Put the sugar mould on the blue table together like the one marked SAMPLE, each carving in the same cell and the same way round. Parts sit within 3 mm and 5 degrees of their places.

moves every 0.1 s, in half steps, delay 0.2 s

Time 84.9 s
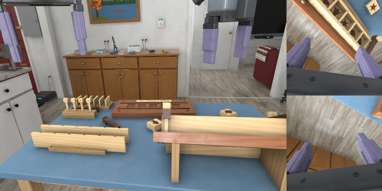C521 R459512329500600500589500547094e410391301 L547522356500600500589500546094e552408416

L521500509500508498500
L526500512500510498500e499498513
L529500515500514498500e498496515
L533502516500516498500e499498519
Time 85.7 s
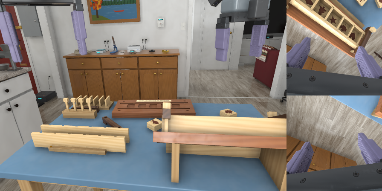C521 R459512329500600500589500546094e410391301 L559522362502600498596499529094e552408422

L543506532500526498500
L546508536500528498500
L545510540500530498500
L544514542500532498500
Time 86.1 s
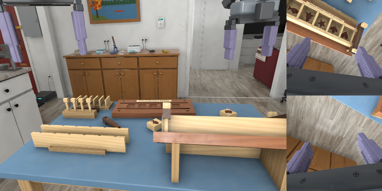C521 R459512329500600500589500546094e410391301 L569524369503600497599498510094e551410428

L543516545498534499500
L541520547498536499500e497518536
L537524548500538498500e498524533
L533528549500540498500e497524530
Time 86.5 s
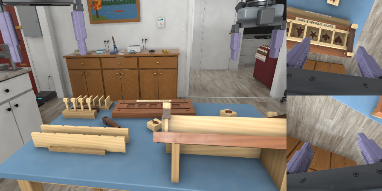C521 R459512329500600500589500546094e410391301 L578527379503600495599497485094e550412435

L531530550498542499500e495524530
L528534551498544499500e495528530
L523536548500548498500e498532523
L518540547500550500500e499534519
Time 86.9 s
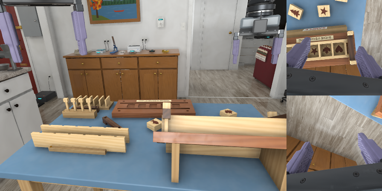C521 R459512329500600500589500546094e410391301 L585533390502600493589496455094e549417442

L514544546498550500500e498534517
L511548543498552499500e497534519
L508548539498556499500e498536515
L503550534498558499500e499536511
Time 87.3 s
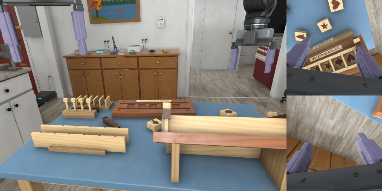C521 R459512329500600500589500547094e410391301 L589543401499600492566495425094e549424447

L500550531498558499500e499536504
L499550529498558499500e500534500
L498550525497560497500e500534498
L497550521497562497500
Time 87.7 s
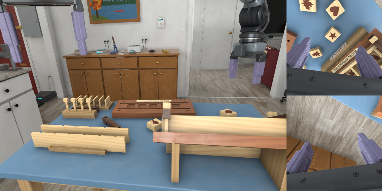C521 R459512329500600500589500546094e410391301 L589554408496600491527493404094e548433449

L498546515497562497500
L496544516497562497500
L497542511497562497500e503528487
L500540506497562497500e505526480
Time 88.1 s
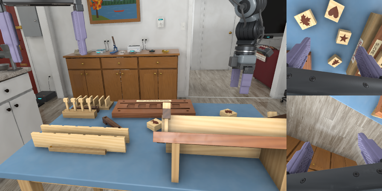C521 R459512329500600500589500546094e410391301 L588564412494599491480490402094e548441448

L504536501497566497500
L503534503499562496500
L503530505499558496500
L506526500499558494500e505516478
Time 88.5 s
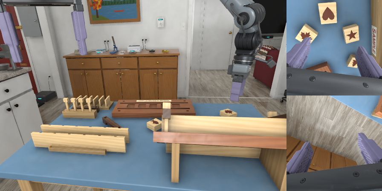C521 R459512329500600500589500546094e410391301 L588573413492599493438489423094e549447444

L509522496499556494500e504510476
L513516493499554494500e505512478
L514514497501552496500e504512476
L515512496501550496500e504510476
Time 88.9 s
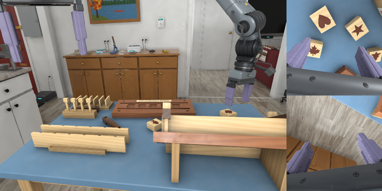C521 R459512329500600500589500546094e410391301 L590578413493600495410492457094e550451440

L516508492499546496500e503508479
L515506494501544496500e503506481
L517504494500540494500e504504483
L517502494501536496500
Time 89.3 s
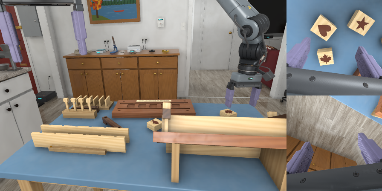C521 R459512329500600500589500546094e410391301 L593581412495600497400495493094e551454435

L517500494501532496500
L515500494501528496500
L513500495501524498500
L511500495501520498500
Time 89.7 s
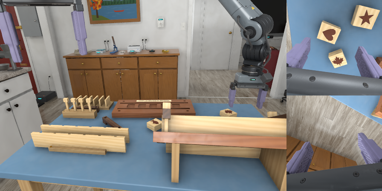C521 R459512329500600500589500547094e411391301 L597581411498600499402498520094e551455431

L510500498501516498500
L508498498501512498500
L505498497500508500500
hold
